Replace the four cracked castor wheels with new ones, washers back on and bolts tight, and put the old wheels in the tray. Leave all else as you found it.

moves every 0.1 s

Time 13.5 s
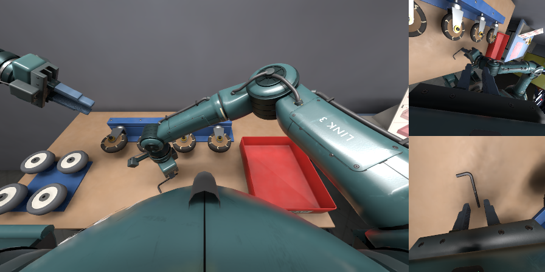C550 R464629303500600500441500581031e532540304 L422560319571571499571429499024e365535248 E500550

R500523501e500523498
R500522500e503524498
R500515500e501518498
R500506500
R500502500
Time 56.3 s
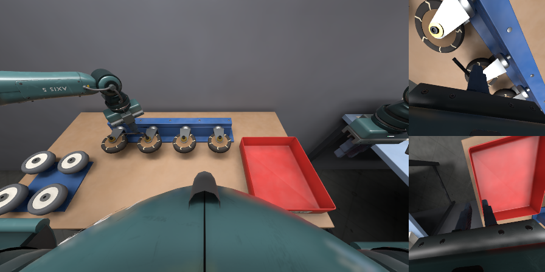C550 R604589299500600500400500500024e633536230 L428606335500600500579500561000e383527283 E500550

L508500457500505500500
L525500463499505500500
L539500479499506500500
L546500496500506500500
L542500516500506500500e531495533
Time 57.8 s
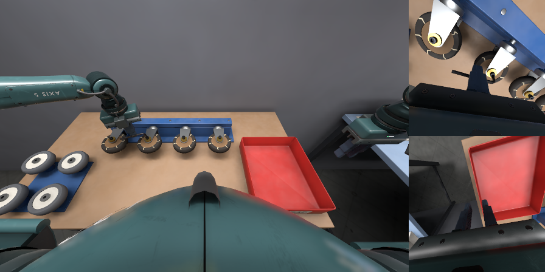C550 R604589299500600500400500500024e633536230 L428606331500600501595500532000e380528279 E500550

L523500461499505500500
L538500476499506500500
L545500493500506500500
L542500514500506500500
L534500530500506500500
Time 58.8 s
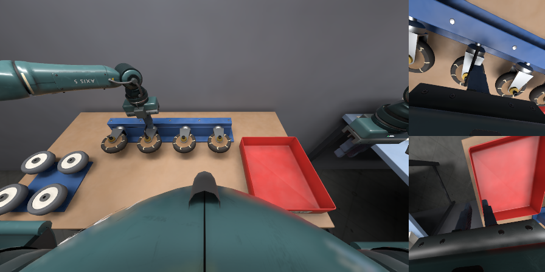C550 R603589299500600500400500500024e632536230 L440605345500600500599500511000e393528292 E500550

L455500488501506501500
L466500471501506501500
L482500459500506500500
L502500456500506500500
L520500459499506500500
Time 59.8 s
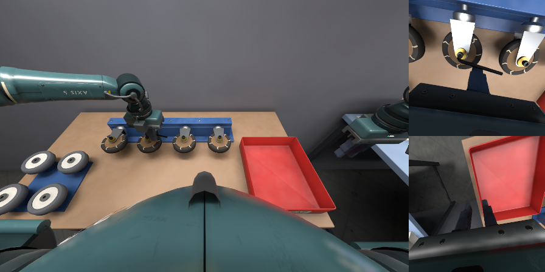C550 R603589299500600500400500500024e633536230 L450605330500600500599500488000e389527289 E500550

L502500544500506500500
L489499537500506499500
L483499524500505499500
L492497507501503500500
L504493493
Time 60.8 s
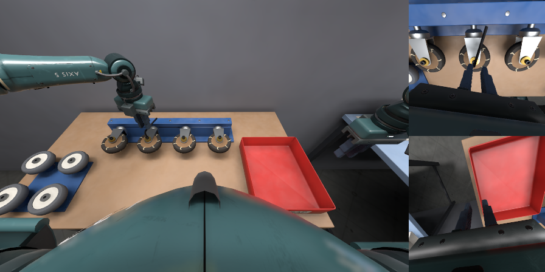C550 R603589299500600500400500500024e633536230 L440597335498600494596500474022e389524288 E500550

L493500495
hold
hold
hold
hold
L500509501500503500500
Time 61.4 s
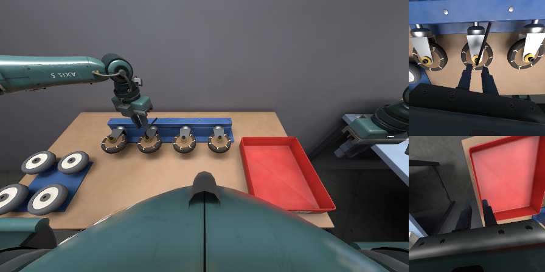C550 R603589299500600500400500500024e633536230 L440596335498600494596500473022e388524287 E500550

L501517502500505500500
L500520501
L500518500
L500512499
L500506500
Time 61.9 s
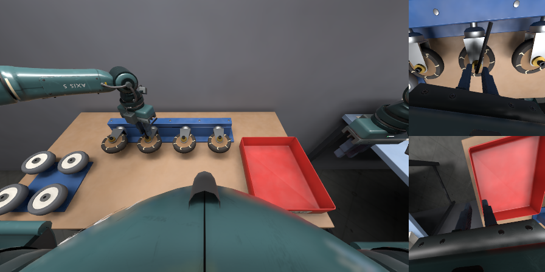C550 R603589299500600500400500500024e633536230 L440605335498600494595500469022e389528289 E500550

L500502500
hold
L500500500500500500478
hold
hold
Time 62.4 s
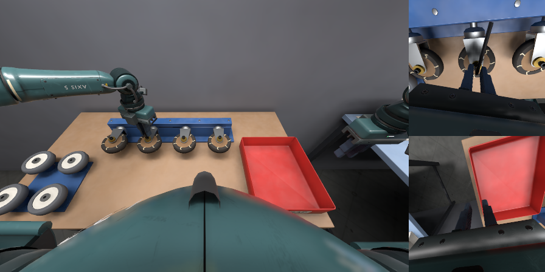C550 R603589299500600500400500500024e633536230 L440606335498600494595500469010e389529289 E500550

hold
hold
hold
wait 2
L499498500501500500500
L499496500503500499500
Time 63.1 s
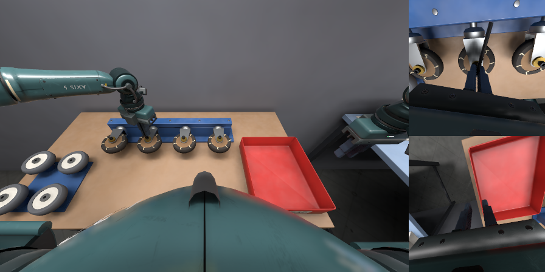C550 R603589299500600500400500500024e632536230 L440605335498600495595500469005e389529288 E500550

L500494500505500499500
L498493500505499499500
L488486499502496499500
L474480498500492499500
L462485498500490500500e481495477
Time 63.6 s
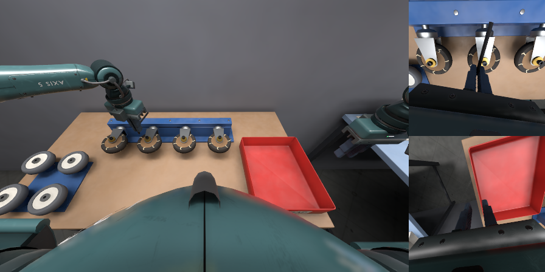C550 R603589299500600500400500500024e633536230 L432598335500600500597500477005e383527282 E500550

L454496498500489500500e480498474
L450501498500489500500
L450502498500490500500
L451502498500490501500
L454502497500486501500
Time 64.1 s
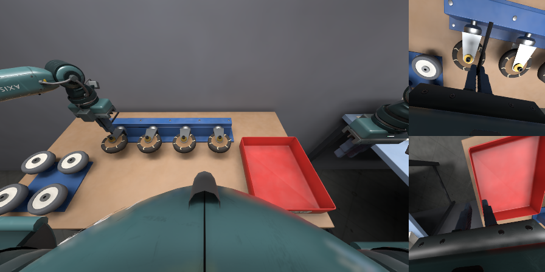C550 R603589299500600500400500500024e633536230 L405599334500600500600500497005e373528269 E500550

L472501498500471500500
L491500500500455499500
L500500501499447500500e501496501
L501500500499445500500
L501499500500445499500
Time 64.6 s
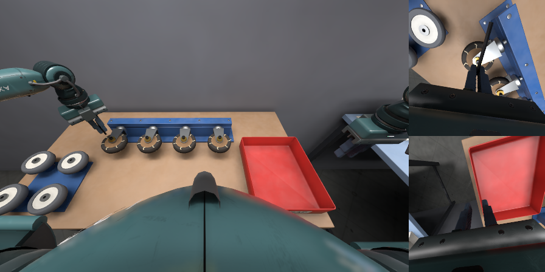C550 R603589299500600500400500500024e632536230 L401599333500600500565500576005e371529266 E500550

L500500500500444499500
L500500500500445500500
L500500500500444500500e501496501
L500500500500445499500
L500499501500449499500
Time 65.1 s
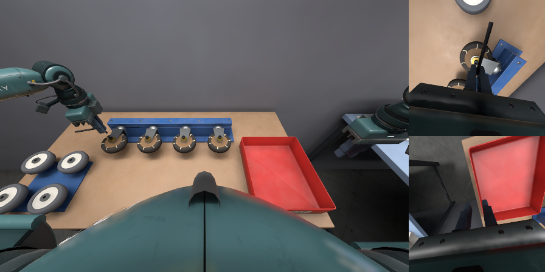C550 R603589299500600500400500500024e633536230 L401599333500600500469500595005e371528266 E500550

L500500500499468500500
L500500500500488500500
hold
L500500500500500500500
L500501500
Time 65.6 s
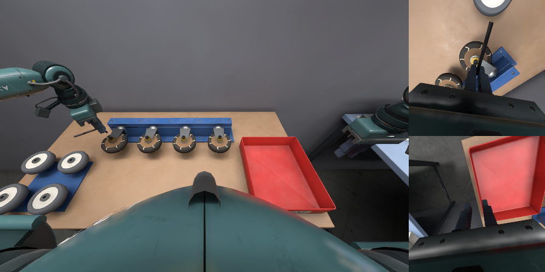C550 R603589299500600500400500500024e633536230 L401599334500600500451500587005e372528266 E500550

L500509499502502497500
L500516498504503494500
L499516498504502493500
L499511500503501493500
L500506501
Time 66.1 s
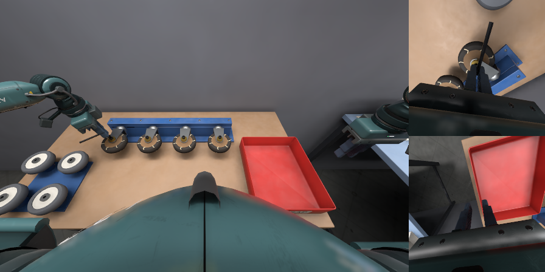C550 R603589299500600500400500500024e633536230 L401605333511599505453500588005e369532262 E500550

L500504500501500499500
L499502499500498500500
L498501498500497501500
L500501498501501506500
L501501499502505510500
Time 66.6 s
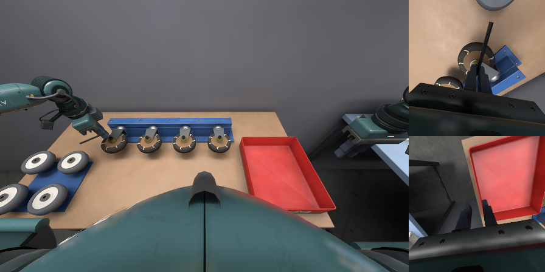C550 R603589299500600500400500500024e632536230 L401606333505600507454496589005e369532262 E500550

L500501501496501506500
L499501503489496499500
L499503502493501500500
L500504500500507504500
L500505500502503503500e500496499
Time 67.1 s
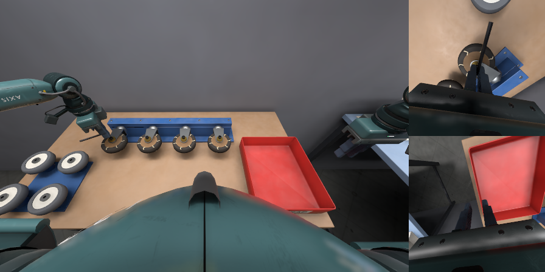C550 R603589299500600500400500500024e632536230 L401606333500600500457500590005e372531267 E500550

L500504500501497501500
L500504500500496500500
hold
hold
R479502508500500500506 L499502500500500500511
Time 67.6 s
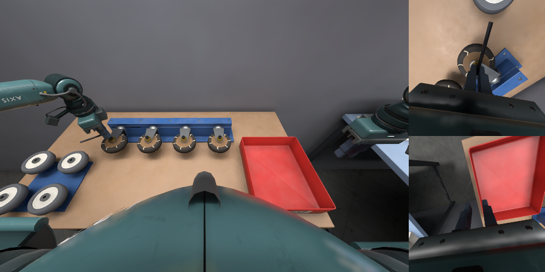C550 R603589300500600500400500501024e632536230 L401607333500600500454500589005e372530267 E500550

R458505516 L499499500
R449506519e495505547 L500483500
R449505519e491504549 L498467502500500500484
R450505518e487505549 L481476510
R450505518500500500500e483504550 L464497517
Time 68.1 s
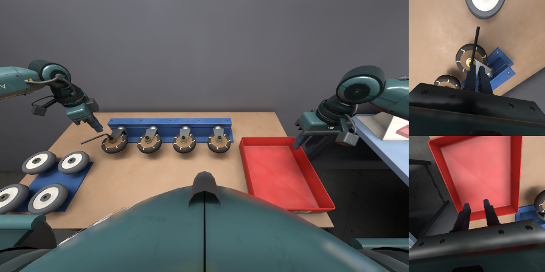C550 R575593310500600500400500500030e629539254 L395598336500600500454500589002e371528266 E500550

R450505519e478505549 L461517508
R450505519e473506549 L468527492
R450505518e472505545 L482520480
R450505518 L497508475
R450505519 L506501476
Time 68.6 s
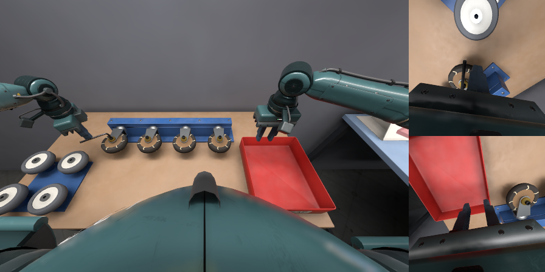C550 R547595320500600500400500500030e614542280 L385606329500600500454500589000e368532260 E500550

R450506519 L510500476
R450505518 L514500477500502500500
R449505518 L520500477500505500500
R449505518e455502527 L531500483499506500500
R453505517e457500522 L539500492499506500500
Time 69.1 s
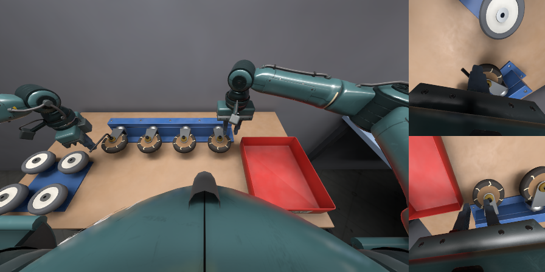C550 R520598331500600500400500500030e591545298 L397606318499600500460500592000e366533252 E500550

R472503511 L543501506500506500500
L543500520500507499500
L534499534500507499500
L522499544500506500500e523491544
L502500547500506500500e522494537
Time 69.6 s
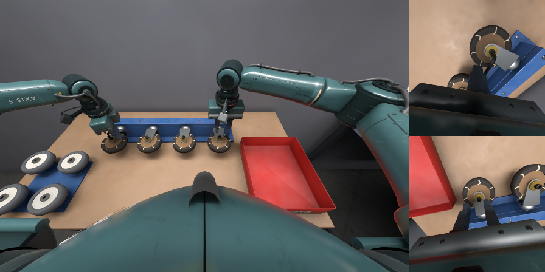C550 R515599332500600500400500500030e584544301 L414606334499600500471500596000e374530271 E500550

L485499544500506500500e517497525
L468499531501506500500
L457499516501506500500
L454500495501506500500
L461500477500506500500
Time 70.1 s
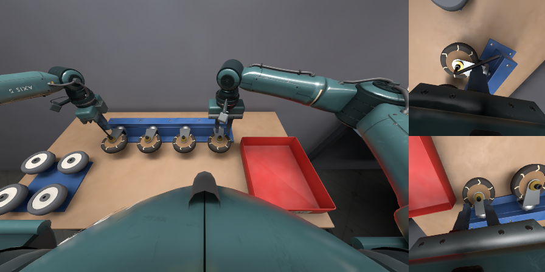C550 R515599332500600500400500500030e584544301 L395606342500600500482500598000e376530274 E500550

L476500463500506500500
L492500455500506500500
L513500458500506500500
L530500466500506500500
L542500484499506501500
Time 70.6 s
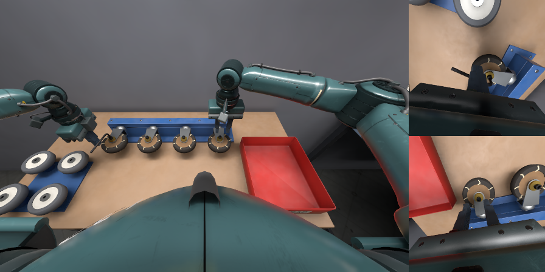C550 R515599332500600500400500500030e584544301 L399606322500600500494500600000e367533256 E500550

L546500502499506500500e509492523
L540500522499506500500e517489538
L527500536500506500500e521492541
L508500544500506500500e521496536
L489499544500507499500e518500528
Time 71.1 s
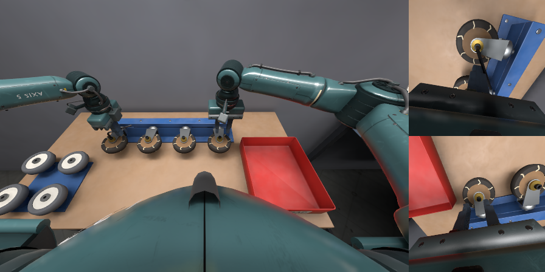C550 R515599332500600500400500500030e584545301 L412606338499600499506501600000e376530274 E500550

L471499534501507499500e509503514
L458499519501506500500e499504499
L454499498501506501500e489504485
L459500480501506500500e482503473
L473500465501506500500
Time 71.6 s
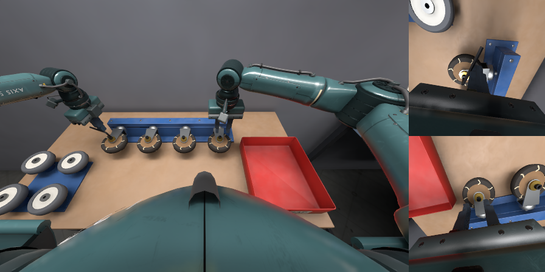C550 R515599332500600500400500500030e584544301 L392606339500600500517500598000e374531271 E500550

L490500456500506500500
L511501457499506501500
L528500464499506501500
L540500481499506500500
L545500499500506500500
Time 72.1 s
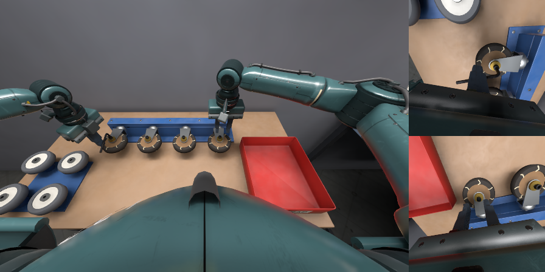C550 R515599332500600500400500500030e584544302 L403606322500600500529500596000e367533258 E500550

L541500519500506500500e516490536
L530500534500506499500
L510499544500506499500
L492500545500506500500
R499500500 L473499535500506500500
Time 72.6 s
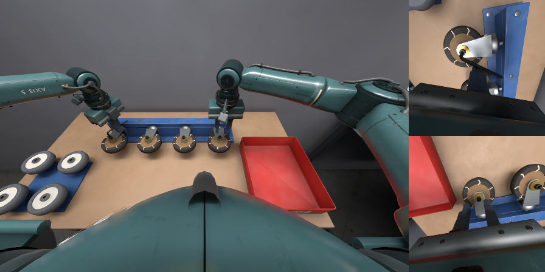C550 R515599332500600500400500500030e584544301 L410606341500600499540501592000e377530276 E500550

L461499521501506500500
L455499501501506500500
L457500483501506500500
L470500467500507500500
L487500457500507500500
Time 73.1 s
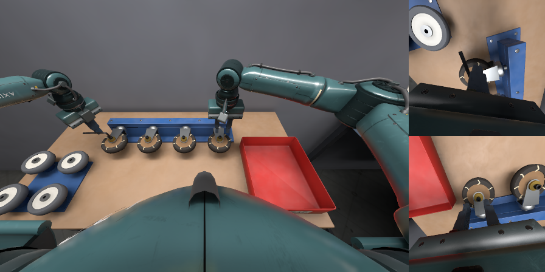C550 R515599332500600500400500500030e584544301 L391605335500600500551500586000e372532267 E500550

L508500456500506501500e484502463
L525500462500506501500e491500476
L539500478499506500500e499498497
L545500496499506500500e507496518
L542500517499506500500e515493535
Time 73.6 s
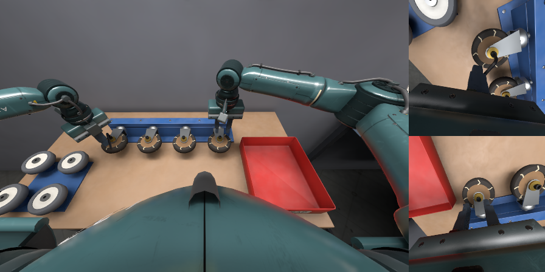C550 R515599332500600500400500500030e584544301 L407605323499600500560500580000e368532260 E500550

L532500532500506500500
L513500542500506499500
L495500545500506499500
L476499537500506500500
L463499525501506500500
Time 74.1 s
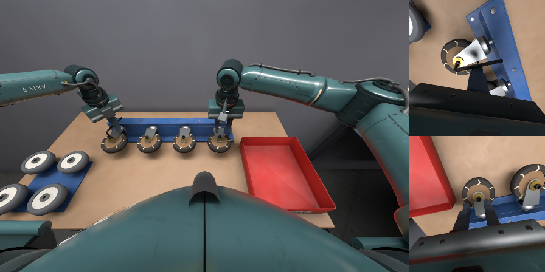C550 R515598332500600500400500500030e584544301 L406605344500600499569501572000e378530277 E500550

L462499510501506500500
L470499499501506500500
L490497497
L507493500e501495501
L512483499e501490500
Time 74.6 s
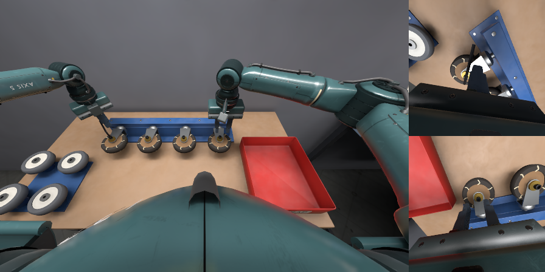C550 R515599332500600500400500500030e584544301 L399603345500600500574500568000e377531275 E500550

L508475493499500500522
L504481478497500498500
L503493467495500495500
L501500475496500496500
hold
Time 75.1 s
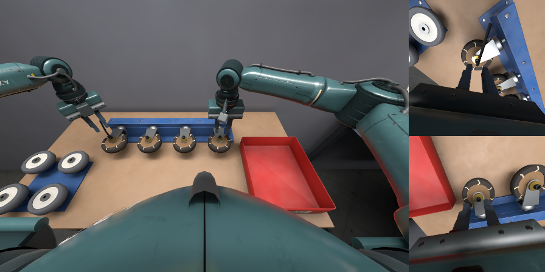C550 R515599332500600500400500500030e584545302 L401597334505600495574500568022e372529268 E500550

hold
hold
L500500500
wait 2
R498516504
R496531506
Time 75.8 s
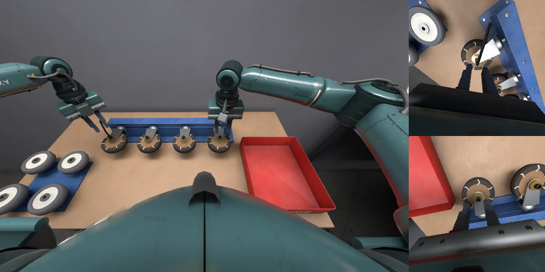C550 R515601333500600500400500500030e584546302 L401596334505600495574500568022e372529268 E500550

R498529504
R500518502
R500509500
R500505500
hold
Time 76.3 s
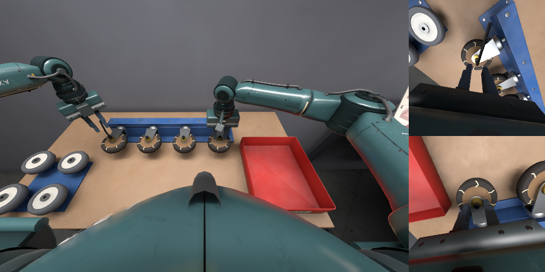C550 R514611334500600500400500500030e582550301 L401597334505600495574500568022e372529268 E500550

hold
R500500500500500500470
hold
hold
hold
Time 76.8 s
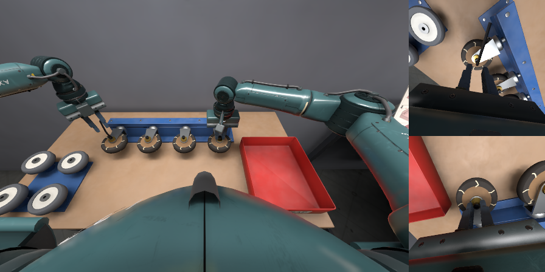C550 R514611334500600500400500500013e582551301 L401597334505600495574500568022e372529268 E500550

hold
hold
R500499500500496500500
R500499500500477500500
R500499500500456500500e500494501
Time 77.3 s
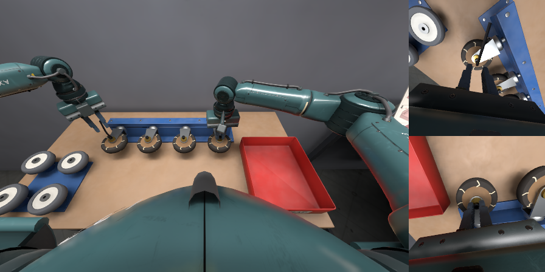C550 R514611334500600500401500486012e582550301 L401597334505600495574500568022e372529268 E500550

R500499500500446500500
R500499500500445500500
R500499500500445499500
R501499500500445499500e498493502
R501499500500445500500
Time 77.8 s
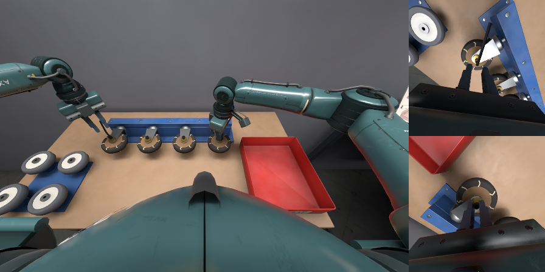C550 R514611334500600500461500408012e582548302 L401597334505600495574500568022e372529268 E500550

R501499500500445500500
R501499501500445499500
R501500501500448499500e499494501
R501498501500467500500
R501496501500489500500
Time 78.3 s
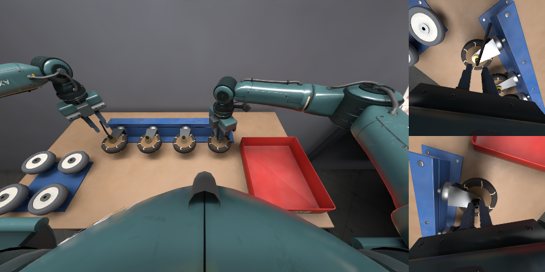C550 R514611334500600499548500412012e582546302 L401597334505600495574500568022e373529268 E500550

hold
R500499501
R500500501501500500500
hold
hold
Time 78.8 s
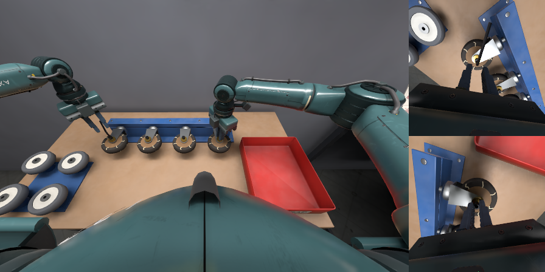C550 R514610334500600500549500413012e582546302 L401597334505600495574500568022e372529268 E500550

R500495500 L513496501503494503540
R500489500 L529492501505488505540
R501482500 L542495501503486503540
R501478500 L550502500501485501540
R500477500 L554506500500485500540e519493527
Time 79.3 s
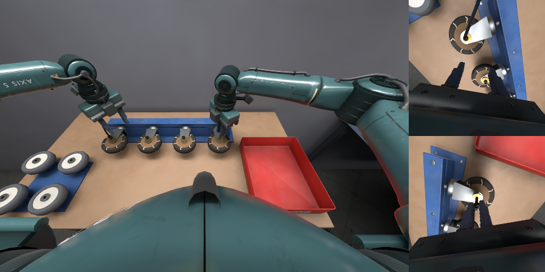C550 R514602334500600500549500413012e583542302 L421596334500600500557500582057e376527273 E500550

R502476500 L555505500499485500540e522491528
R514475498 L554504500499485500540
R528477497 L554505500500485499539
R539486496e531490485 L554505500500484499500
R545495495 L554505500500484500500
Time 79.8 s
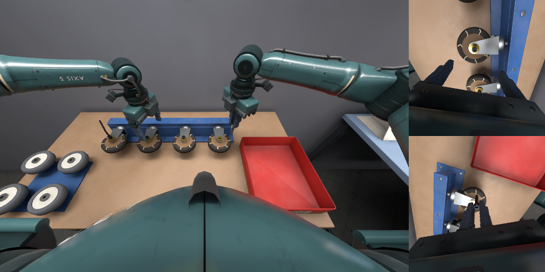C550 R528591333500600500549500413012e592536298 L450598334500600500531501595102e390524289 E500550

R547500494 L553505500500485500500
R548501495 L554505500500485499500
R548500495 L554505500500485499500e541498523
R548500495 L554505500500485500500
R548500495 L554505500500485500500
